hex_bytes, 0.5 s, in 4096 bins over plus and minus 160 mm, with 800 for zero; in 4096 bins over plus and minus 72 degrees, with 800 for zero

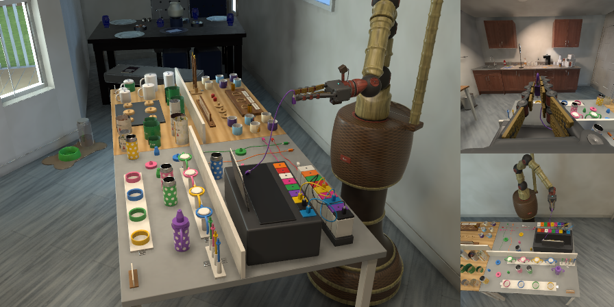R 237 574 1523, -97 3 -24, -25 -3 97, 12. Base. Camera 1102, -1 47 89, 100 1 0

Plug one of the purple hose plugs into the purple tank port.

4B14834F7800800800FFF800800800
